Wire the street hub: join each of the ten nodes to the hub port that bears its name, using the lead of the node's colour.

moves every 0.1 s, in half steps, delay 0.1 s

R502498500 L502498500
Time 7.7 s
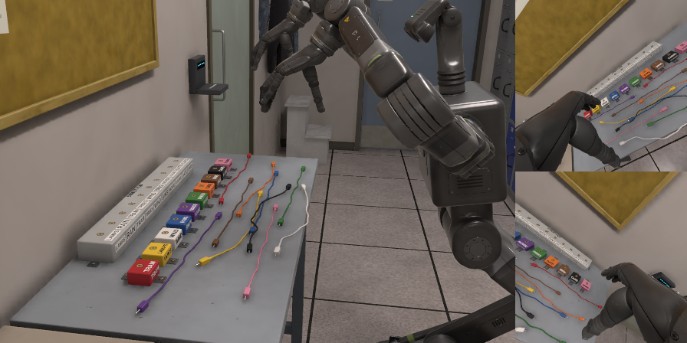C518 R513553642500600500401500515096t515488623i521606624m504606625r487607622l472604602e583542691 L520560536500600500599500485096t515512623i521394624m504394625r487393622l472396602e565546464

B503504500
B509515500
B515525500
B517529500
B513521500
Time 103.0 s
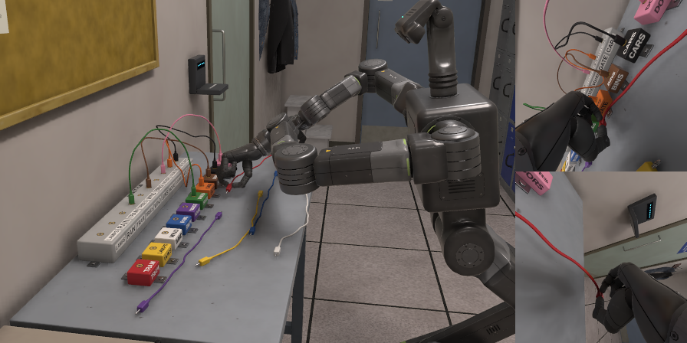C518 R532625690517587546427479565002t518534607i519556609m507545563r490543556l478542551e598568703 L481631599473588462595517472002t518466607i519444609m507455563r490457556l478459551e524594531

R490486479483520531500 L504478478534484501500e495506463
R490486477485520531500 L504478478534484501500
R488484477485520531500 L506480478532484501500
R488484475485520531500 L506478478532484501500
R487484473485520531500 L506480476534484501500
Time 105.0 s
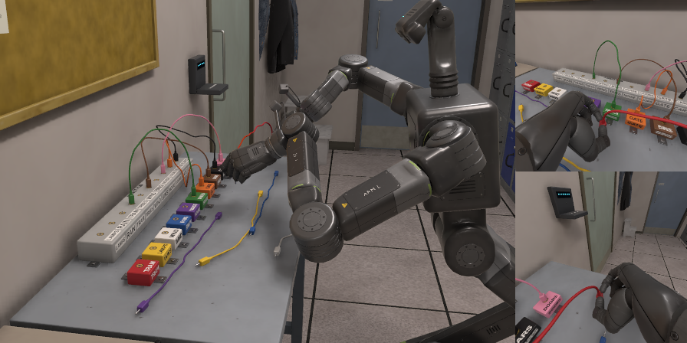C518 R512612660437577513513494599002t518534607i519556609m507545563r490543556l478542551e577563692 L486614578465577554587505548002t518466607i518444609m507455563r490457556l478459551e532617495

R446468412e431418405 L518480441
R446468410e438424396 L518480439
R451478419 L517490445
R460490436 L512500459
R472506455 L509510473
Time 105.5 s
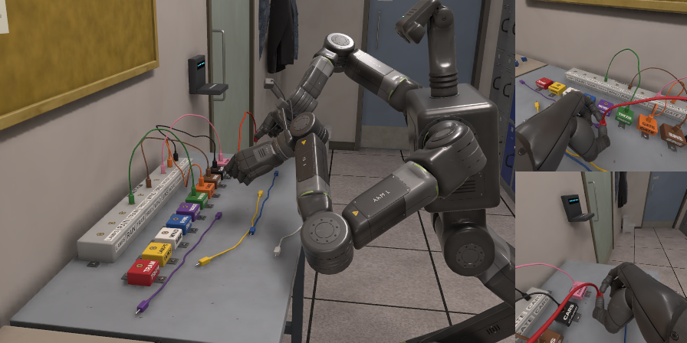C518 R497605638434574514517496599002t518534607i519556609m507545563r490543556l478542551e559546667 L490610564464573557586503551002t518466607i518444609m507455563r490457556l478459551e537616481

R484512474 L507514485
R495508489
hold
hold
L502498500
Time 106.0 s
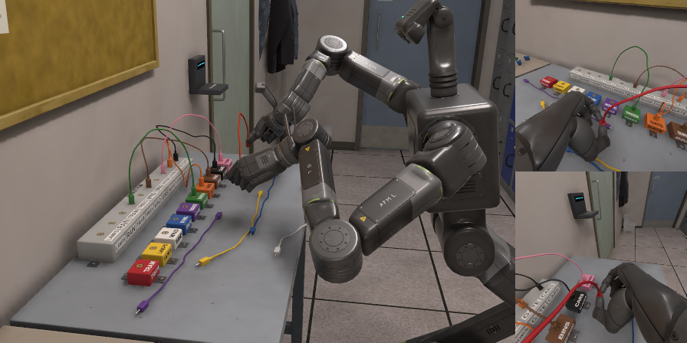C518 R494607633434574514516497599002t518534607i519556609m507545563r490543556l478542551e556547664 L491612561464573557586503551002t518466607i518444609m507455563r490457556l478459551e539617478

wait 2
L502498502
R504498502
hold
R502498502
Lt501480487
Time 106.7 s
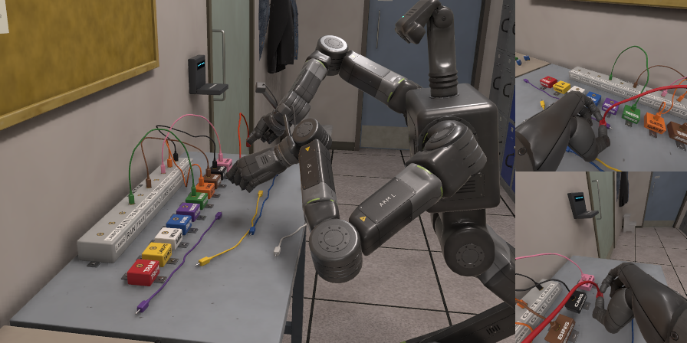C518 R494607633434574513516497599002t518534607i519556609m507545563r490543556l478542551e556547664 L490612561464574557586503551002t518466607i518444609m507455563r490457556l478459551e539617479

L502498500
Rt501520488i505478482
B500504500
B501512500
B503522500
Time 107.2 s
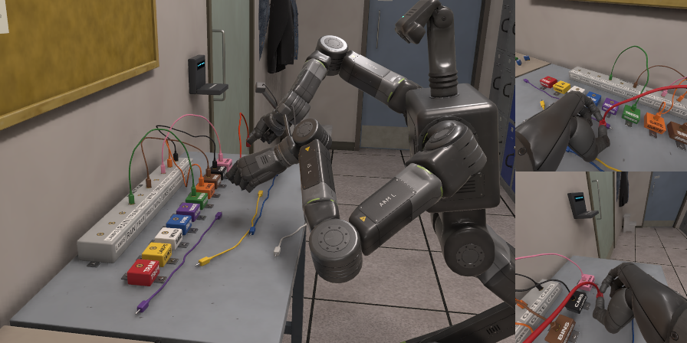C518 R494607633434574513516497599002t517534607i519556609m507545563r490543556l478542551e556547664 L490612561464574557586503551002t518466607i518444609m507455563r490457556l478459551e539617478

B504532500
B504542500
B505550500
B505556500
B506561500
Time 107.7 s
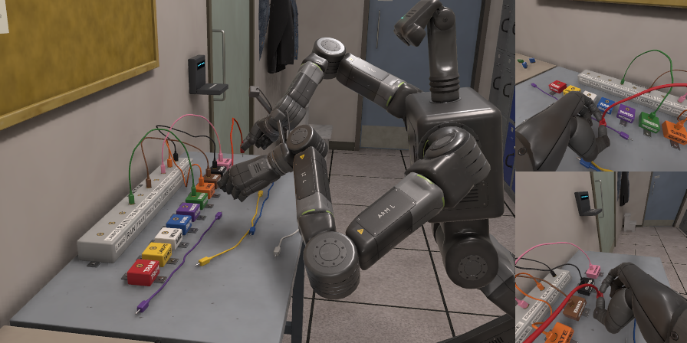C518 R489607616434574513516497599002t516534607i519556609m507545563r490543556l478542551e551547646 L486612544464574557586503551002t518466607i518444609m507455563r490457556l478459551e534617461

B506565500
B507567500
B507567501
B507566501
B506563500
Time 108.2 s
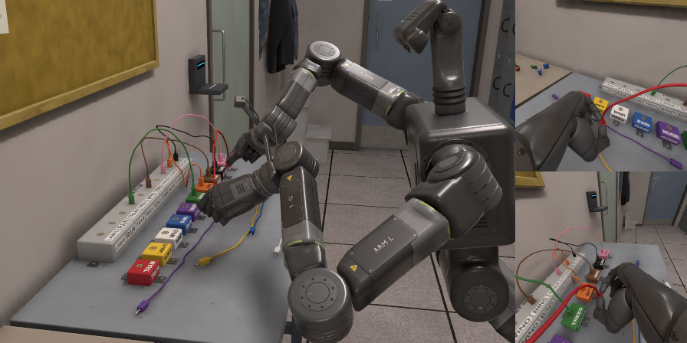C518 R481607583434574513516497599002t516534607i519556609m507545563r490543556l478542551e543547614 L477612510464574557586503551002t518466607i518444609m507455563r490457556l478459551e526617428

B506560499
B506554500
B505546500
B504538500
B503529500
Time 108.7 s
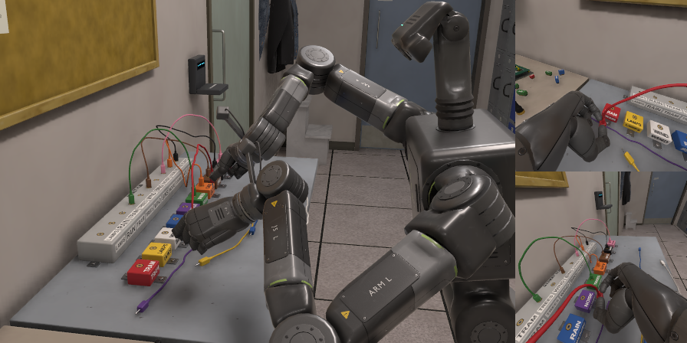C518 R473607553434574514516496599002t516534607i519556609m507545563r490543556l478542551e535547585 L470612481464573557586503551002t518466607i518444609m507455563r490457556l478459551e518617399

B502520500
hold
hold
hold
hold
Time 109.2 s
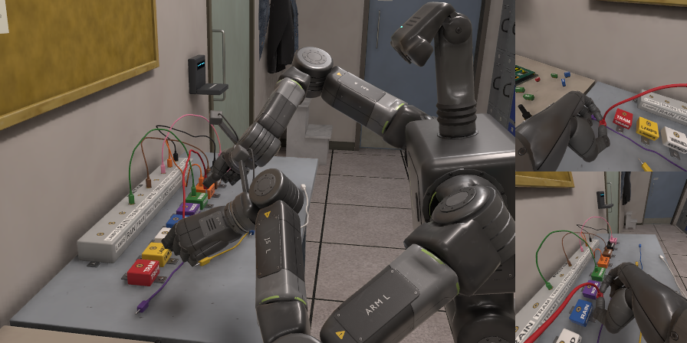C518 R471607545434574513516497599002t516534607i519556609m507545563r490543556l478542551e533547577 L468612473464574557586503551002t518466607i518444609m507455563r490457556l478459551e516617391

hold
hold
hold
Rt503520488i505478481
hold
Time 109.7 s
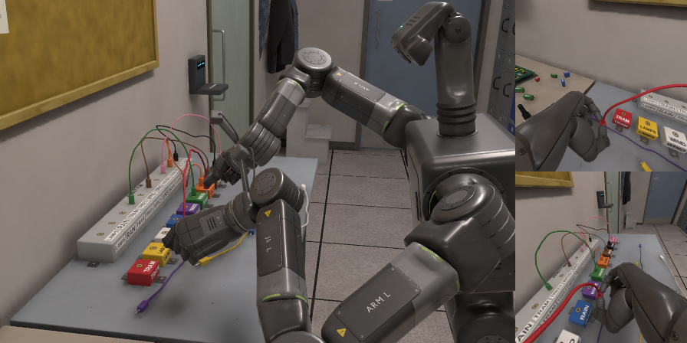C518 R471607545434574513516497599002t516534607i519556609m507545563r490543556l478542551e533547576 L468612473464574557586503551002t518466607i518444609m507455563r490457556l478459551e516617390

hold
hold
R480492500 L491492507
R456488498 L479488514
R430486497 L464484521
